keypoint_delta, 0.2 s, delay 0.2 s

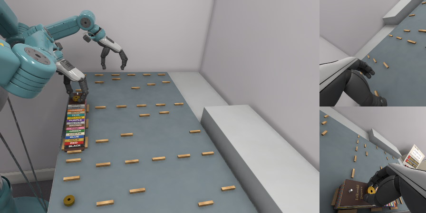R -259 426 709, 0 100 1, 95 0 -30, 19, tips 15 30 125, 24 63 125, 6 66 126. L -172 410 975, 0 100 0, -97 0 -24, 66, tips 15 -7 124, 21 -87 126, 4 -87 125. Base. Camera 512, 5 52 85, 99 -10 0

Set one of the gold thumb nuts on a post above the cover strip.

R500500501495500496506500501t500499500i500500500m500501500 L500500500504500502496500500t500500500i500500500m500500500 B500500500
